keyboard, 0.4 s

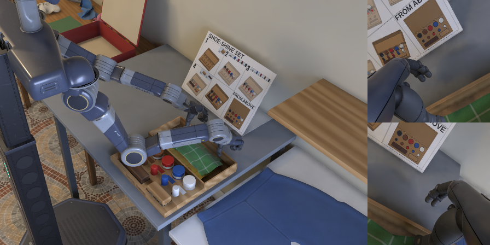R 221 1244 1210, -5 99 10, 77 -2 64, 63, tips 15 8 125, 24 85 125, 6 86 125, -10 40 66, -21 39 59. L 100 1245 1352, 6 100 -6, -77 1 -64, 75, tips 15 -1 125, 24 -92 125, 6 -92 125, -10 -40 66, -21 -39 59. Base. Camera 1290, 3 67 74, 100 -4 0

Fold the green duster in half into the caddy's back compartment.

R> f9 L> a1 f10
